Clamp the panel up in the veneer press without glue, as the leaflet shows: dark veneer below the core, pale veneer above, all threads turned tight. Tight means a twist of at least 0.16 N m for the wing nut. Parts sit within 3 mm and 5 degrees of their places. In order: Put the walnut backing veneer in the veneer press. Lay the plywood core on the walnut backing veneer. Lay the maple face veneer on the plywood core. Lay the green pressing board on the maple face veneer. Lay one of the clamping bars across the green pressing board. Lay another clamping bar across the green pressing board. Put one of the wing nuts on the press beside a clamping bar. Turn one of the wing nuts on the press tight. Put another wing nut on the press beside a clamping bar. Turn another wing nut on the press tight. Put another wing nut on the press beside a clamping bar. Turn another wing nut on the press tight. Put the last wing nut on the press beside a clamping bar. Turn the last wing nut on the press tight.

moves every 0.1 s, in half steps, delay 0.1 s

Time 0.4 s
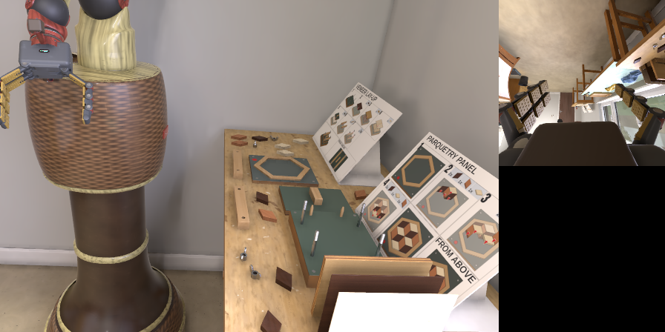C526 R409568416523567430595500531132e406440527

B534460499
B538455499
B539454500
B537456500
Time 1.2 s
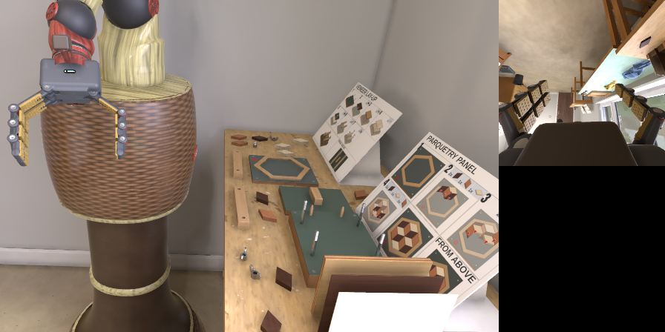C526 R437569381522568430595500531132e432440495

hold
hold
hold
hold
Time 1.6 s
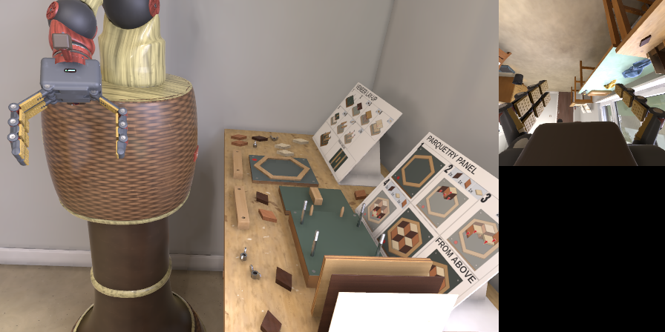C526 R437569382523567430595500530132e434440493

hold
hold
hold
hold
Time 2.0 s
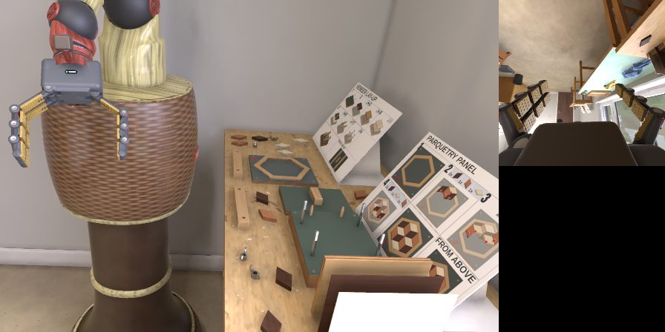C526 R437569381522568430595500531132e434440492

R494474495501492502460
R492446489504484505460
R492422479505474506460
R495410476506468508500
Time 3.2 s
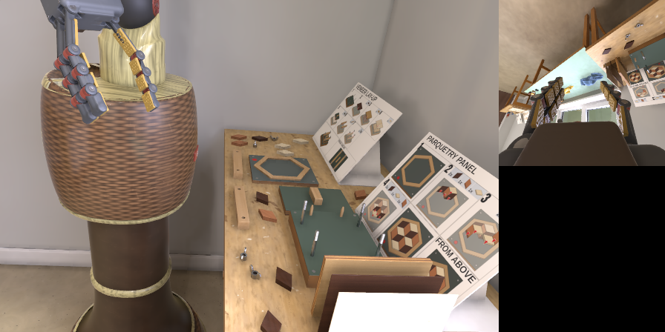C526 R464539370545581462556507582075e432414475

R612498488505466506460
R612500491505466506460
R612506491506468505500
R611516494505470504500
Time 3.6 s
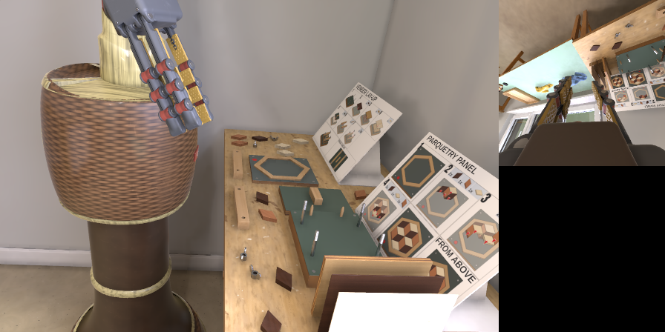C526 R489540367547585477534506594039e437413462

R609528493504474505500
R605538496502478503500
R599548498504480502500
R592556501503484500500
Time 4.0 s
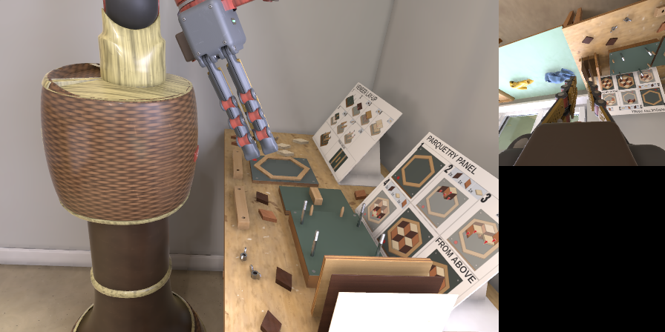C526 R512548365546588489516504599022e447417448

R589564500500486500500
R586568503500488500500
R586570503501490502500
R586570503501490502500
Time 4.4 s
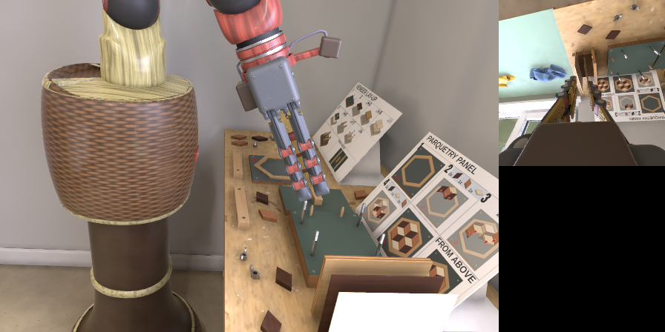C526 R531562364545589495506502600022e460426435

R586568503500490500500
R582566500500490500500
R576562502500490500500
R570558501500490500500
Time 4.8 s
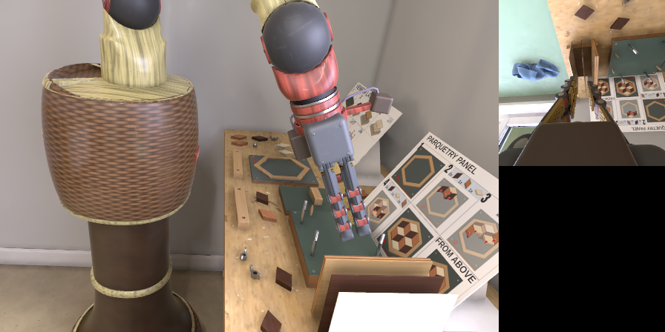C526 R549577364543590500498501600022e474438426

R560550501500492500500
R551542503500494500500
R538530502
R527520503499498498500
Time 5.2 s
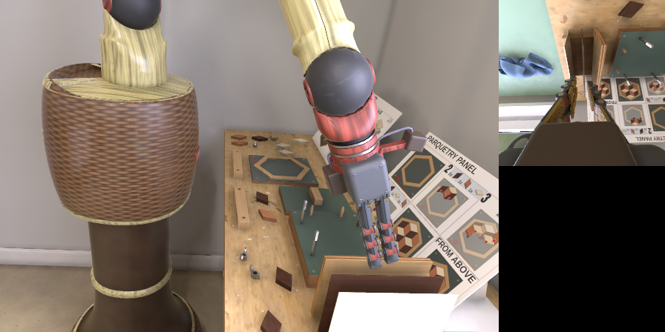C526 R561588364542591503493500600022e484449420

R516510501499498498500
R508506504
R504500502
hold
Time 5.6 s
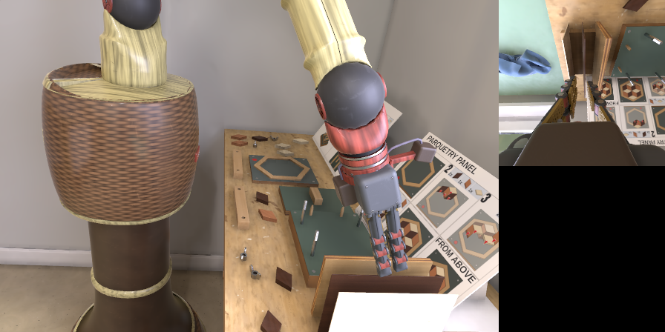C526 R565591364542591503492500600022e487453419

hold
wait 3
R497494502
R495492504
hold
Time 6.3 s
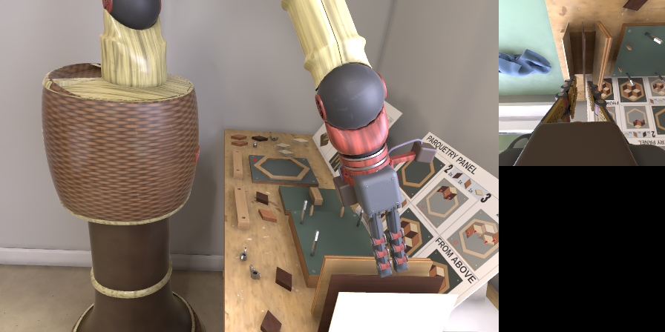C526 R565591364542591503492500600022e487453419

hold
hold
R510516510
R521536515500502500500
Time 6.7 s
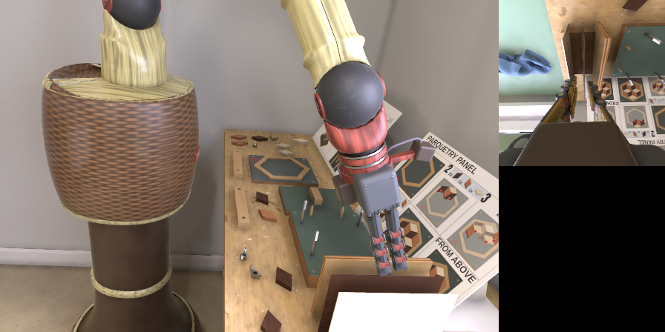C526 R565591364542591503492500600022e487453419

R524548517
R523544508
R518538504
R512530503
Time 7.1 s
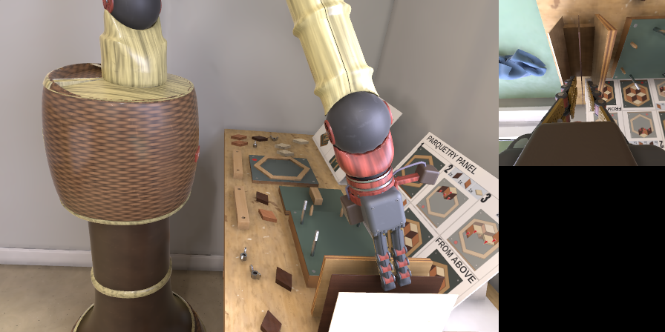C526 R570601366542591503493500600022e492460418

R505514504
hold
hold
R498496501500500500478
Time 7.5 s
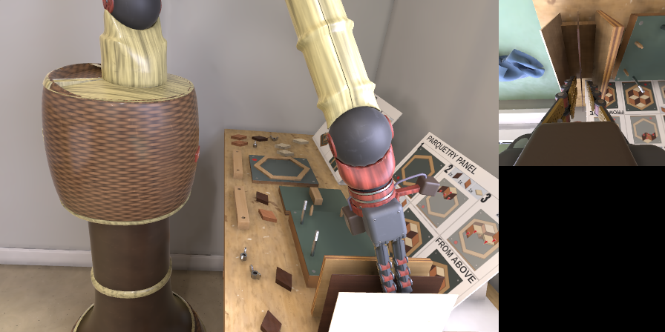C526 R572605367542591503493500600022e494463417

hold
hold
hold
R498494504
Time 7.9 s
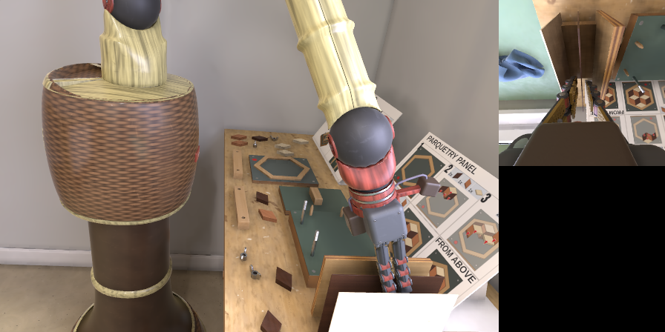C526 R572605366542591503493500600015e495464417

hold
hold
R497496502
hold
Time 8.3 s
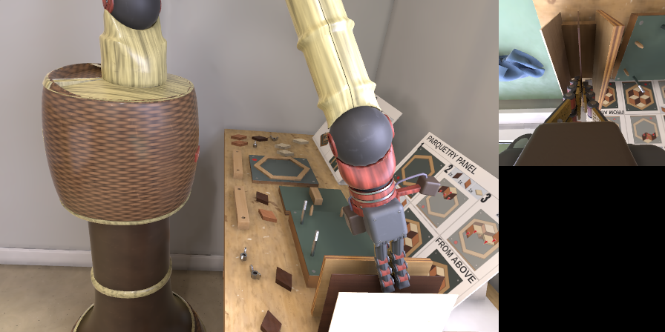C526 R572605367542591503493500600001e494463417

hold
hold
hold
R494470505
R490442503
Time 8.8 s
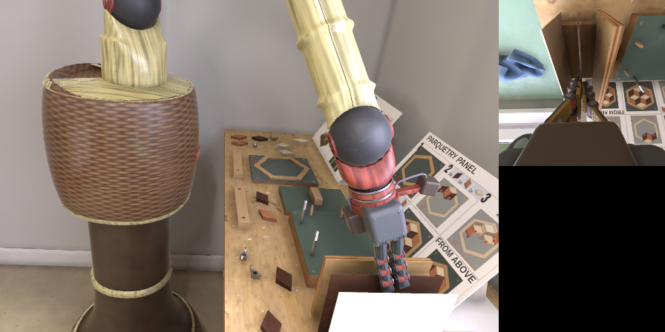C526 R572605366542591503493501600001e494463417

R484410502
R481394501
R481384501
R480384502
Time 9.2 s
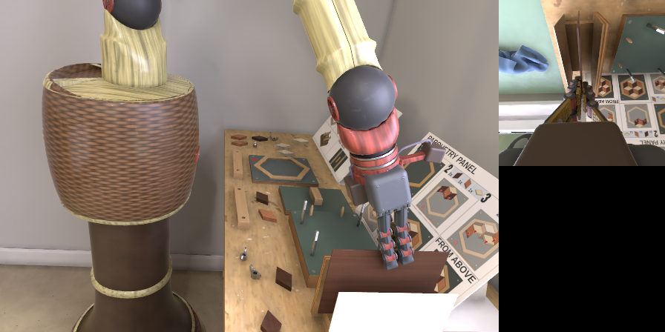C526 R569589366543590502493501600001e489452421

R479384505503504498500
R478392514508510494500
R477428536516522488500
R481472556525534480500
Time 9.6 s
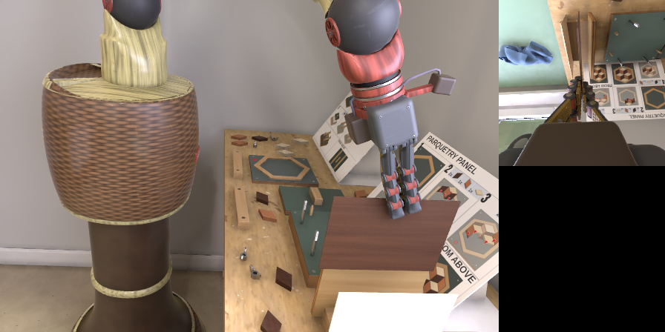C526 R565565368545589503497498600001e480437428

R485508568529540475500
R488524565530540473500
R486534567531542475500
R487536564530542473500
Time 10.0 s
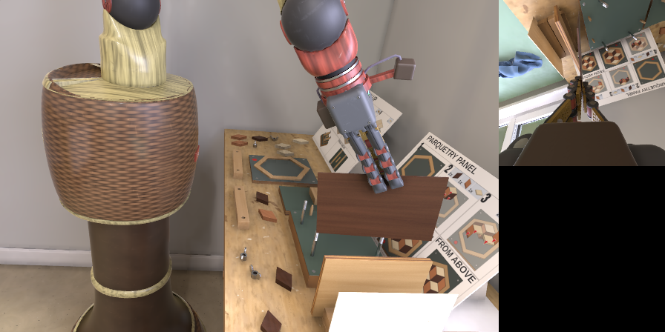C526 R562565380559580505521478595001e474434433

R485534565529542475500
R483532566529542475500
R485532565529542475500
R485534565529542475500
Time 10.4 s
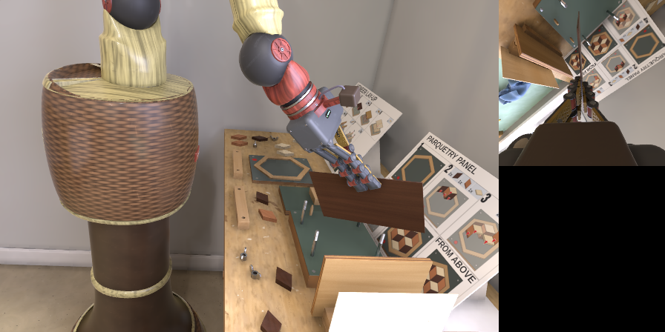C526 R559572393574568500542454578001e471438438

R487536564529542475500
R487534564529542475500
R485534565529542475500
R485534565529540475500
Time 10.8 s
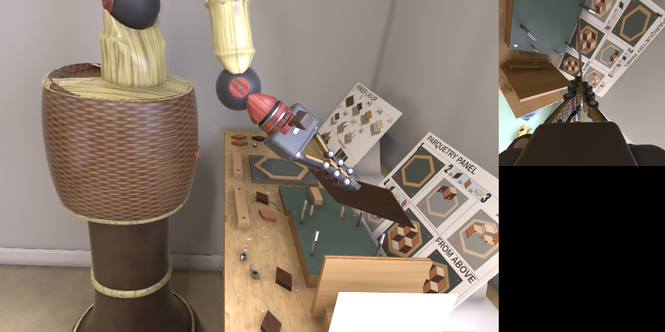C526 R557580406583554488552431551001e471446444

R484538563529540475500
R484544560529540475500
R484552553524536478500
R487558544517528483500
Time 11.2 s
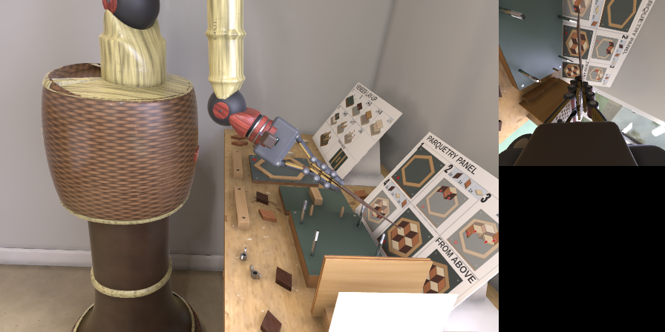C526 R554589419586543472549415519001e478457451

R491558529512518489500e553566511
R494552516508508494500
R497542507
R497530502502502499500
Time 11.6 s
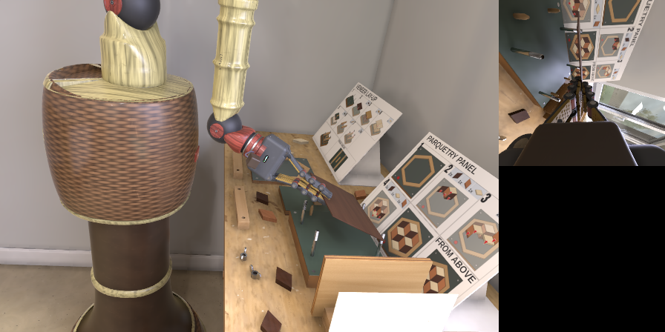C526 R552601426585539463543410504001e488471454

R498518501
R497510502
R500502503
hold
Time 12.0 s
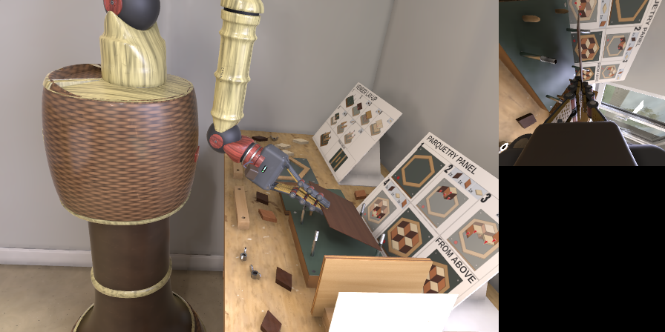C526 R552607426585538463542409503001e490476453

hold
hold
R496516498500500497500e521526488
R498536497500500493500
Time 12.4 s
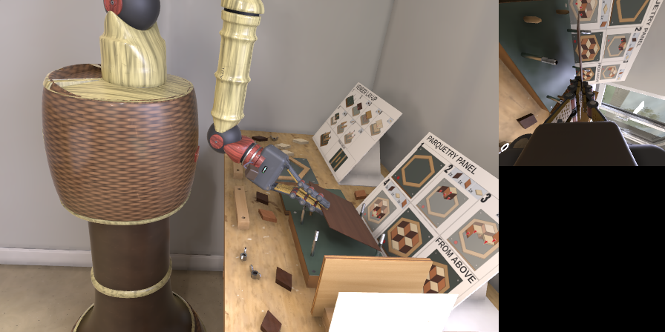C526 R552607426584539463542409502001e490476453

R499548496500500490500
R499542496501500487500
R495536496502502486500
R492532499501500484500
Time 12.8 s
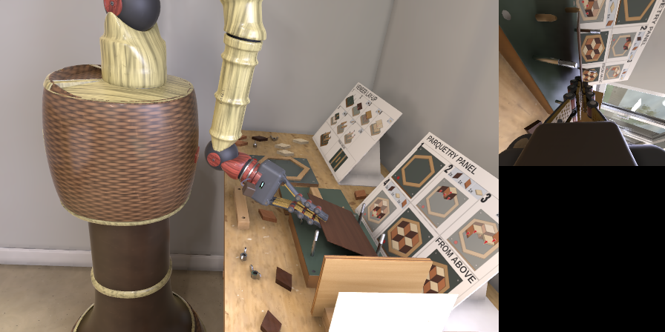C526 R553616425587533463536407502001e494489450

R493526500500500483500
R494526502500500483500
R494520502502500486500e531556478
R496514501502500489510
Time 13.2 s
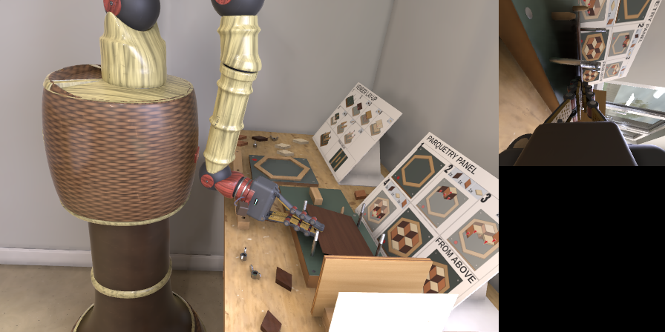C526 R552623425590523463525403501001e495503447

R497506500
hold
hold
hold
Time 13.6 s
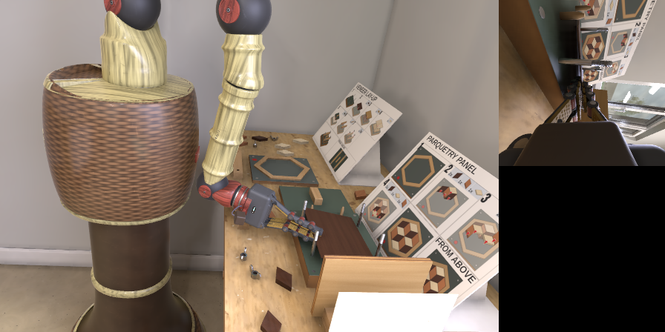C526 R552625425591518463520402500001e498509444

hold
hold
hold
hold
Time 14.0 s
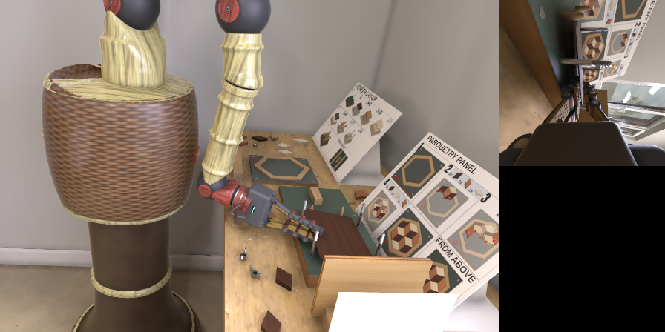C526 R551625425591519463520402501011e498509444

hold
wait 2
R483498507
R466498515
R457496519
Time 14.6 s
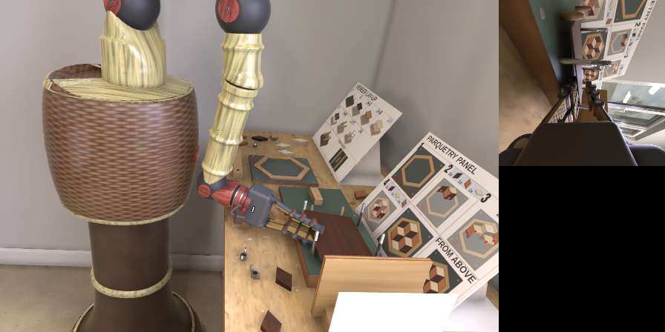C526 R551625425591519463520402501016e498509444

R460492519
R464482516
R466466515
R471434511
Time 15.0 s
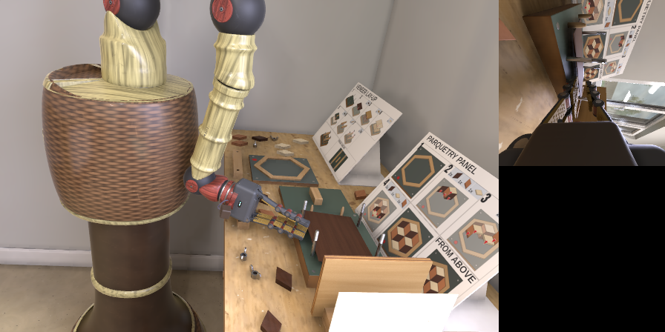C526 R542624429591519463521402500016e495508444

R477408506500502500516
R501396492506504501500
R527396476510506503500
R548402461511508505500
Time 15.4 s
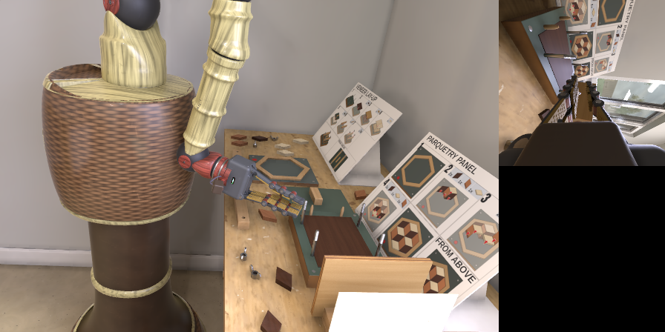C526 R538608429590521462522402498016e492491445

R558410454514508505500
R563414450515508507500
R561412451515510507500
R559412452515510507500
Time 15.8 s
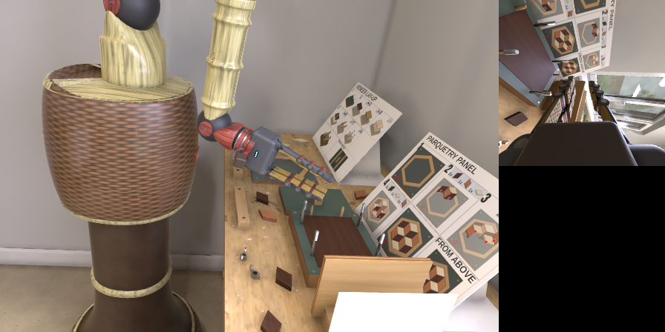C526 R550589420587529459526404488032e488465449

R561414454515510507500
R561414451515510507500
R561416448517512510500
R560424440524516512500
